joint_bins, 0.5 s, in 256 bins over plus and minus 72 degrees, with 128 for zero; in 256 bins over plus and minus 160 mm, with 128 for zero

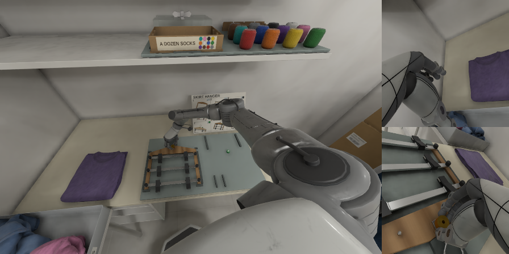R joints 59 39 -79 65 118 -54 -81, 647 -179 806, 0 -1 -100, -17 99 -1, 19, tips 16 33 134, 26 69 135, 7 67 135, -11 43 68. L joints 1 76 13 136 65 -82 42, 496 451 1171, 0 0 -100, -100 0 0, 104, tips 9 10 133, 25 -112 135, 6 -113 135, -11 -113 131. Torso joints 836. Base. Head -29 46. Camera 127 -36 1536, 61 -34 -72, -48 -88 0

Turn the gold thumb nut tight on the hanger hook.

145 139 79 161 91 198 231 9 127 128 128 128 128 128 128 128 128 128 129 124 129 128 127 127 128 128 128 255 128 128 128 128 128 128 128 128 128 128 128 128 127 128 128 128 128 128
